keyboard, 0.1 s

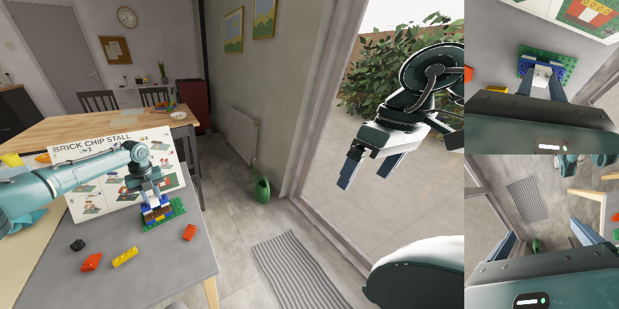R 291 224 259, 0 100 0, -95 0 -30, 110. L -302 456 408, 0 100 0, 83 0 56, 30. Base. Camera 540, 0 54 84, 100 0 0

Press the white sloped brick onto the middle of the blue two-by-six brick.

L> f2 x11
